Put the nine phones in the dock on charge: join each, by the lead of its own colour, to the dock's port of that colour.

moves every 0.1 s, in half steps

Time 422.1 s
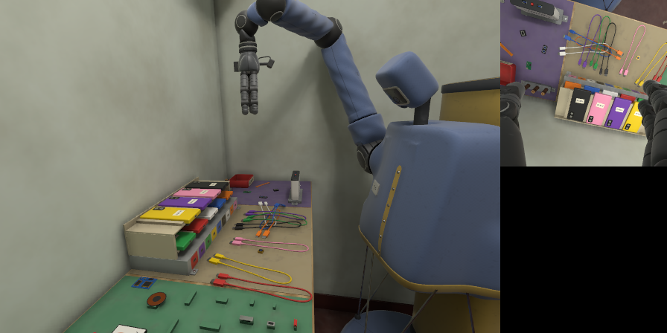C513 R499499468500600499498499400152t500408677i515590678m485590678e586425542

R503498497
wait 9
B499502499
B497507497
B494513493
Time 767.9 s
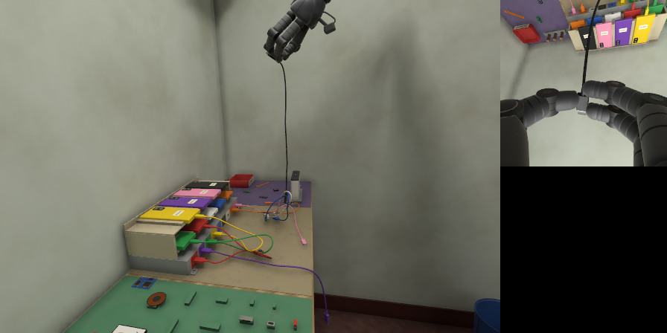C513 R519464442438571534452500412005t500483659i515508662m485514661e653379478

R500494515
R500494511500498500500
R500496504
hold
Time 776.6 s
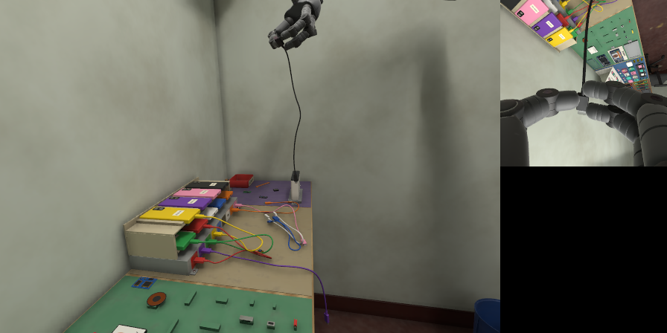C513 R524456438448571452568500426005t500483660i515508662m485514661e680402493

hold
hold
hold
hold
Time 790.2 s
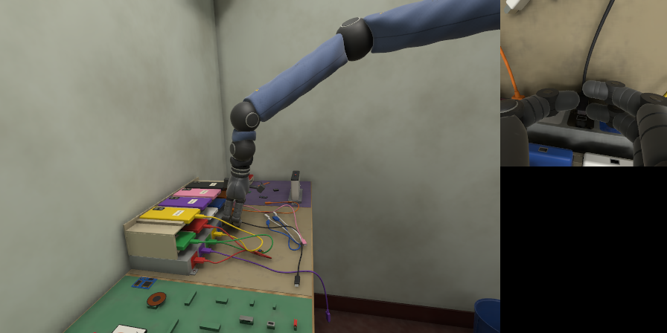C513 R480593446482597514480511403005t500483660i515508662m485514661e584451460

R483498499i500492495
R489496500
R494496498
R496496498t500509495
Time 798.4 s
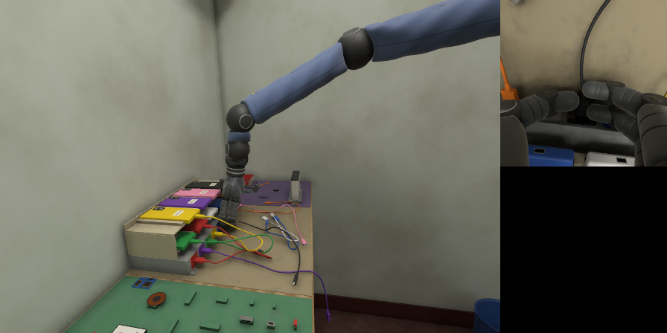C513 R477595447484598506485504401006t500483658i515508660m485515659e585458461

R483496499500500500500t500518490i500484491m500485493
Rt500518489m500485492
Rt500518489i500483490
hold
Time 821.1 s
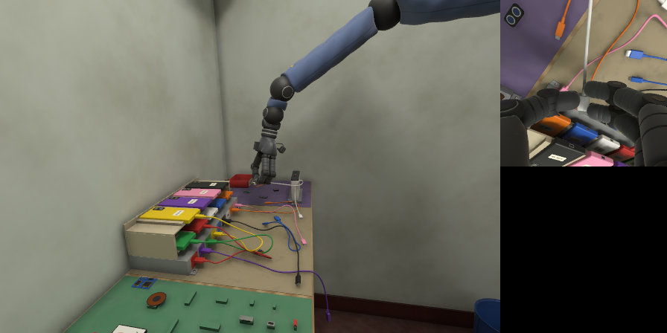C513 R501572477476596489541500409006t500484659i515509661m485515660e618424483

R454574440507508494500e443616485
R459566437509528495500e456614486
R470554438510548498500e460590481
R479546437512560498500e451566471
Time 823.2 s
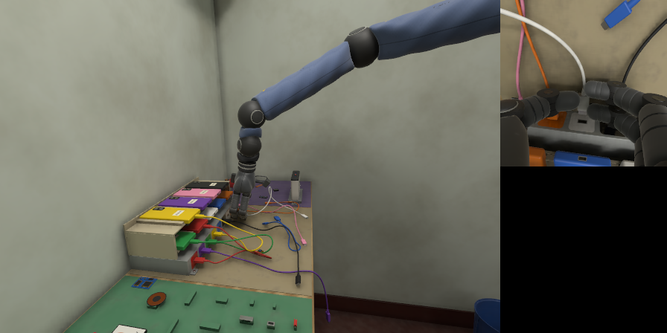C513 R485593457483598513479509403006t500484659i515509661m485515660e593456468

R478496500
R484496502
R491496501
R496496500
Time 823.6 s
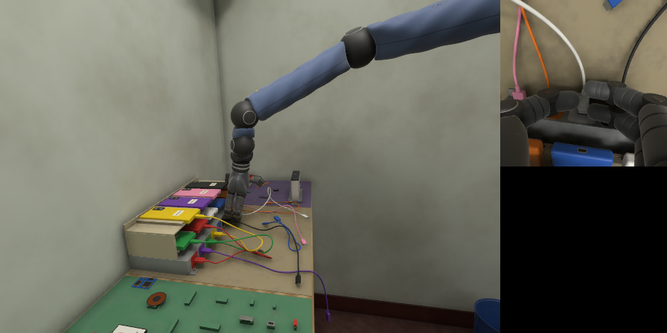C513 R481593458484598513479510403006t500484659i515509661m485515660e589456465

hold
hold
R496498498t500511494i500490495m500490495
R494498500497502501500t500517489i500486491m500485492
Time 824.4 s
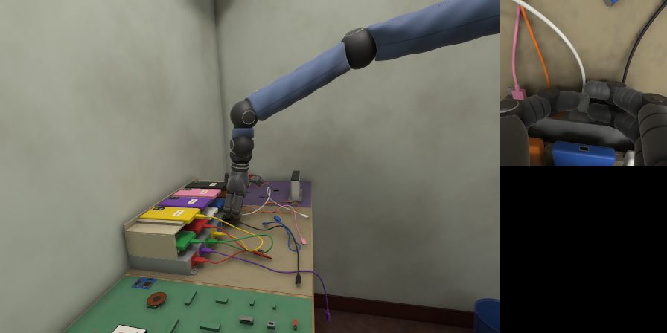C513 R481592458485598514479511403005t500484659i515509661m485515661e588457464

R493498497509500499500
R492498499496500500500
R490500502493500501500
R488500504
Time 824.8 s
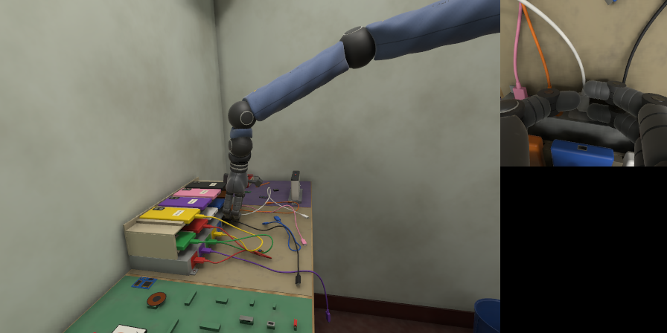C513 R480593458485598515479512403005t500484659i515509661m485515661e587457463

R485500500
R485498500
hold
hold
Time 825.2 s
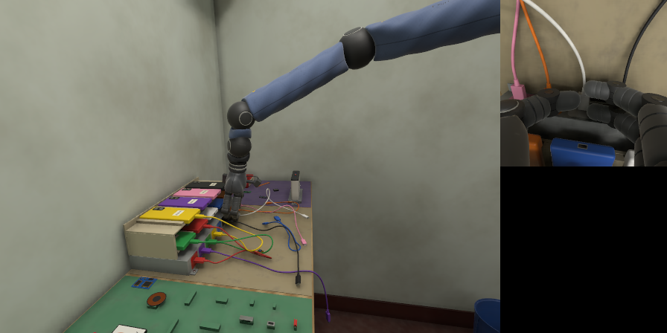C513 R479593458485598515479511403005t500484659i515509661m485515661e587457463

hold
R491498501500500500500
hold
hold
R496496498
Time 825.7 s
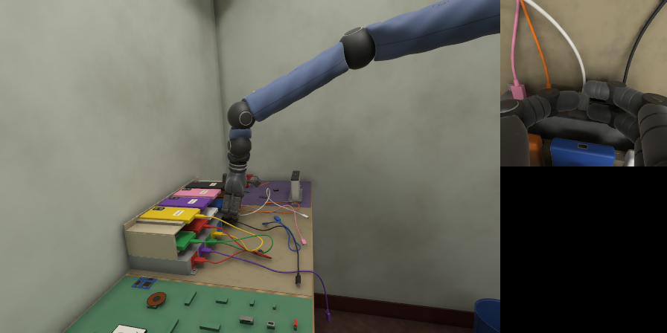C513 R479593458485598514479511403005t500484659i515509661m485515661e587457463

R499496497
Rt500514490i500489492m500487493
Rt500503496i500501496m500497497
R499496497t500495499i500509498m500504499
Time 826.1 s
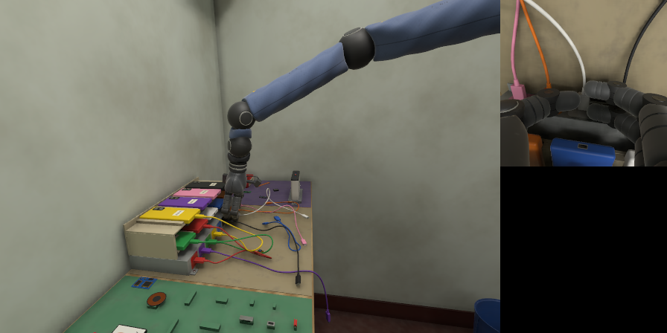C513 R479593458485598515479511403006t500484658i515510660m485515660e587457463

Rt500494500i500511499m500505500
Rt500494501m500505500
Rt500497501m500505501
Ri500503501
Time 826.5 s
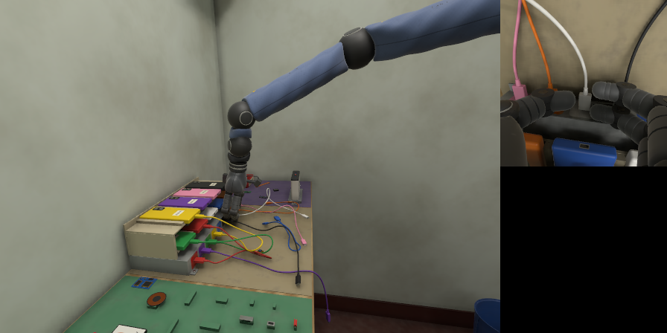C513 R479593459485598515479511403019t500478659i515519660m485519660e587457463

Rt500501500
Rt500501500
hold
hold
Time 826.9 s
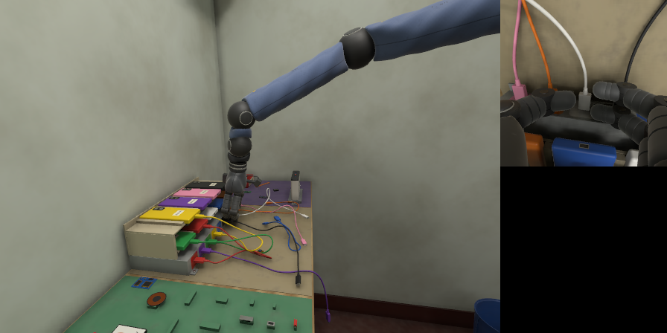C513 R479593459485598515479511403018t500479659i515520660m485520660e587457463

Rm500502501
R505490493
R516476492
R538464492500504500500i500499500m500500501
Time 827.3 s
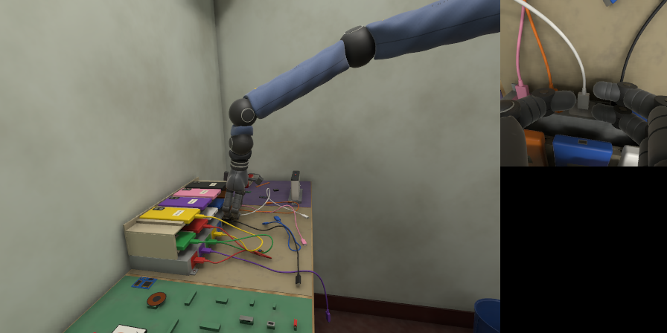C513 R481590457484598515479511403020t500479659i515521660m485521661e589456464

R560458490498510499500m500499500e537472535
R575462492496528498500
R578472495494550500500m500498499
R574482498492564499500
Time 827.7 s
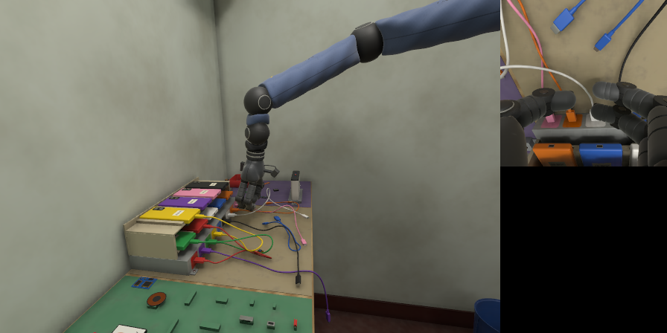C513 R497583456488598515453508412018t500479659i515520660m485520660e599451474

R570486503492570499500
R568490504491572501500
R568492504493570501500
R558498502495560502500
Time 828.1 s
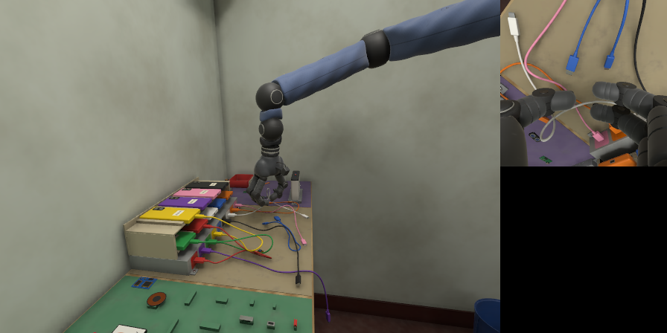C513 R512581457494599514415502447018t500479659i515520660m485519660e610455481

R543508501495544502500e521510513
R529512499496528500500
R510502498498512499500
hold
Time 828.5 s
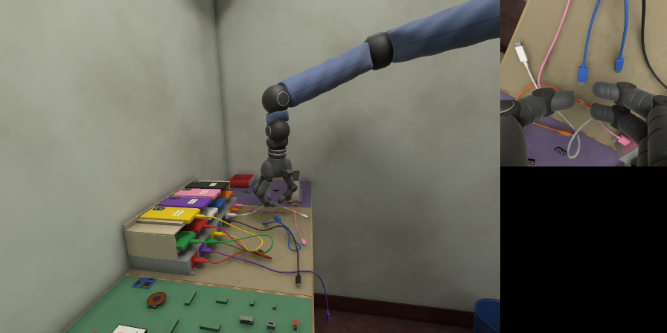C513 R517583458495599513407500464018t500479659i515520660m485519660e614456483

hold
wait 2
R503498499
R503498499
hold
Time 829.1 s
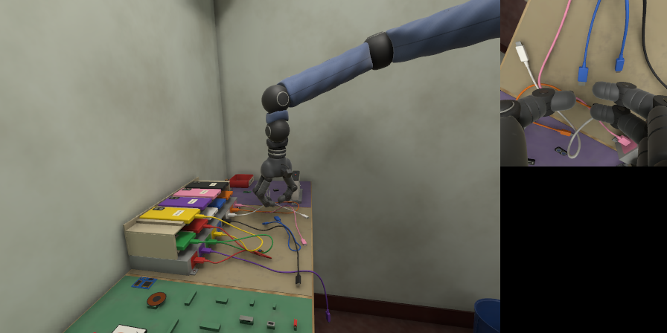C513 R517583458495599513407500463018t500479659i515520660m485519660e614456483

hold
R506520490499504497500
R510546482497506497500
R510554482497506497500
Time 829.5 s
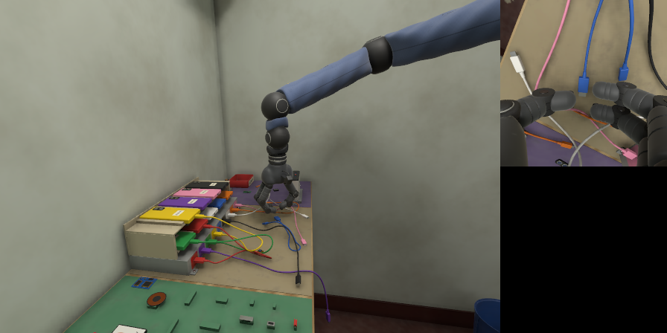C513 R518590456498599511406502466018t500479659i515520660m485519660e613460482

R508546486499506497500
R506536492e487522490
R505526493
R502512496500500500500
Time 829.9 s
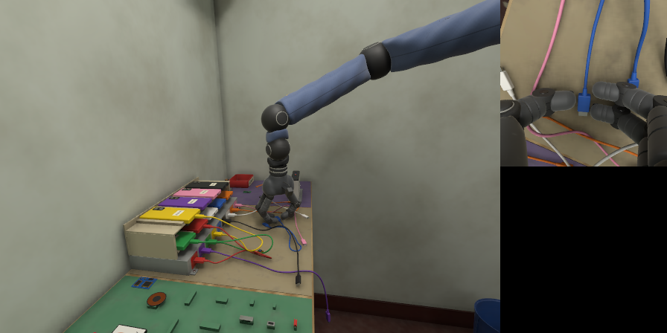C513 R519598454499599511405502468018t500479659i515519660m485519660e611465480

hold
hold
Ri500501501
Rt500504500i500497501m500496500
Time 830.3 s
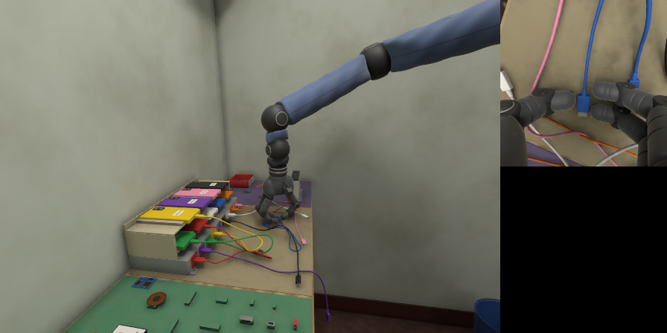C513 R519598454499599511405502468017t500479659i515519659m485519660e610465480

Rt500505500i500496501m500495500
Rt500505500i500496501m500495500
Rt500504500i500496501m500495500
Rt500498500i500496501m500501500
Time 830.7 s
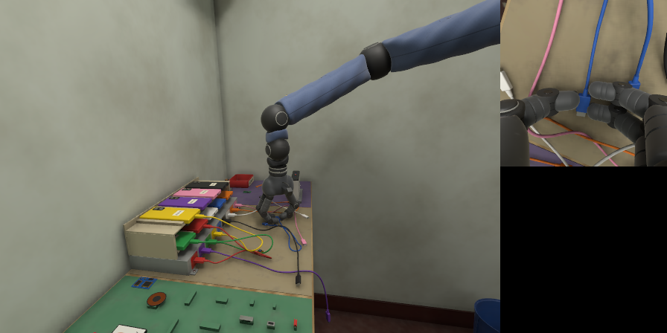C513 R519598454499599511405502468009t500484659i515515660m485515661e610465480

Ri500495500m500501499
Rt500498499i500495500
Ri500495500
Ri500495500
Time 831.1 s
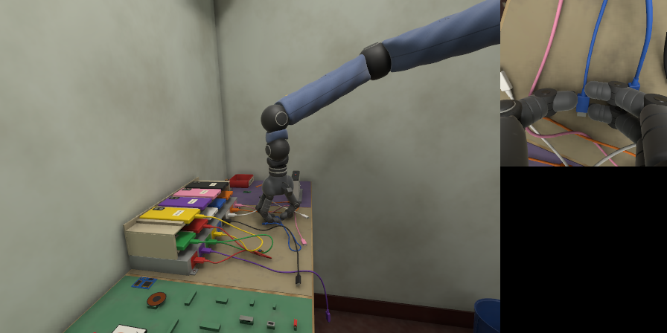C513 R519598454499599511405502468009t500481659i515510660m485516660e610465480

Ri500495500
Rt500501500i500501500
Rt500504498i500499499m500498499
R503496497
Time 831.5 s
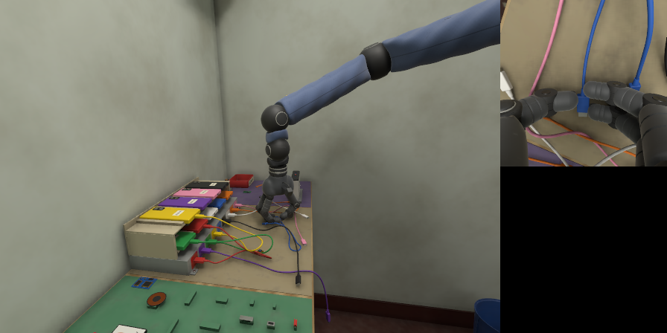C513 R519598454499599511405502468008t500482658i515509659m485516659e610465480

R503482497
R501468498t500503499
R501460498i500497499m500498500
R501462498t500503499
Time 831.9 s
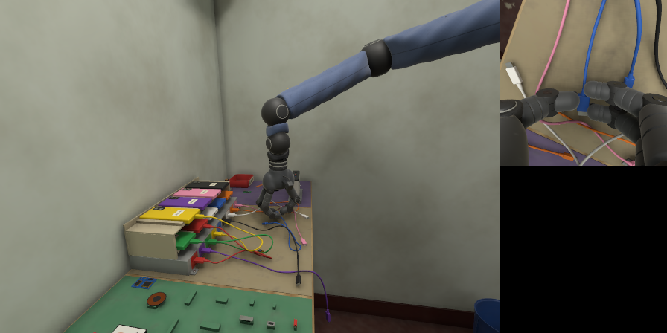C513 R519592454499599511405502468006t500484658i515509660m485515660e612462481

R499474497t500504499i500496498m500497499
Rt500505498i500495497m500496498
hold
Rt500506497i500494497m500495498
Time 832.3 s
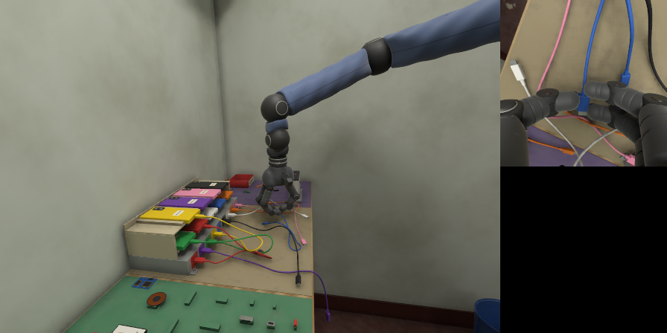C513 R519590454499599511405502468006t500484658i515509660m485515660e612461481

R503492499
R506472507507500503500t500507497i500493497m500494498
R509448515515500506500
R514426523520502508500t500508496i500492496m500493497e518452514
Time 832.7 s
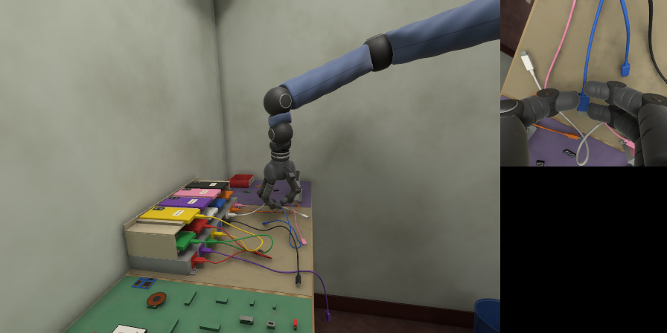C513 R521583457496598518405502468006t500484659i515509661m485515660e614458483

R515412528524502510500e518446514
R513406525522498509500
R513404521520496508500t500509495i500491495m500492496
R513394516521492507500e517438507
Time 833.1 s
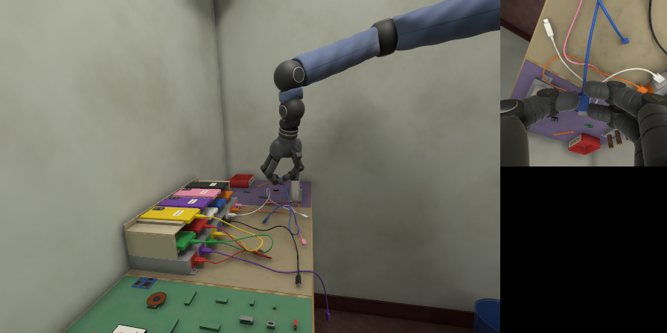C513 R523561463488593534406500467006t500484659i515509661m485515660e619445486

R510388508519490506500e514432504
R509384504517488505500e520436504
R510384502517486505500e523440503
R509380504517486507500e530442506
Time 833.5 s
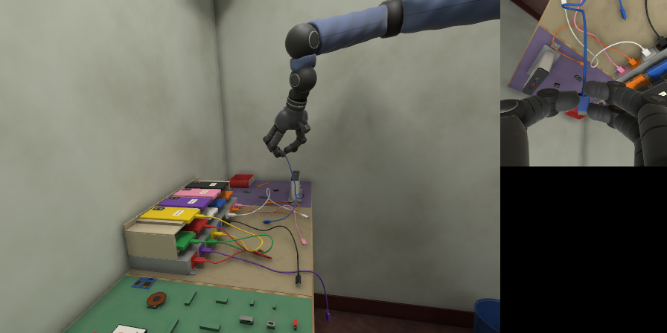C513 R525536465479587544410500457006t500484659i515509661m485515660e624430487

R509382504515488506500e530432501
R510386502515488506500e531422498
R508390501515488506500e533420494
R506408500513490505500e529414488
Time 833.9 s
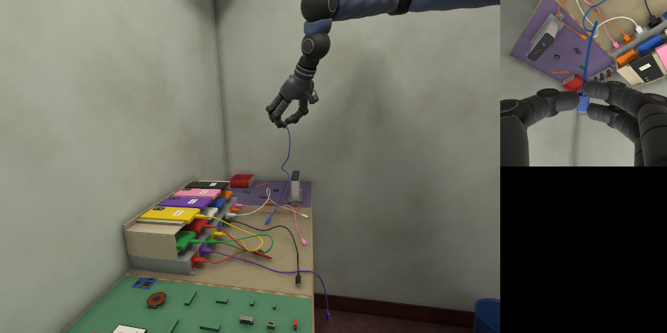C513 R527511466470581550414500449006t500484659i515509661m485515660e631412486

R506432500509492504500e524420484
R503462499e515452489
R501488498e507490499
Re503504503
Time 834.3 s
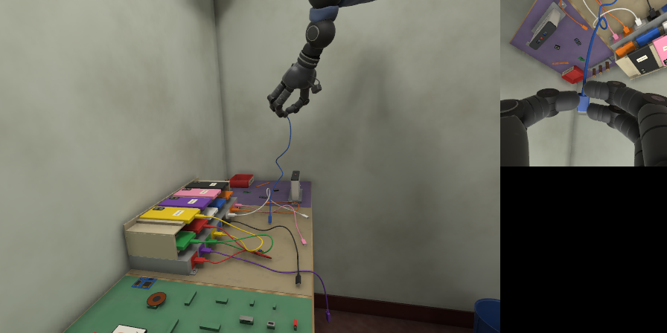C513 R527505467467579552416500446006t500484659i515509661m485515660e634401484

hold
R502496496
hold
hold
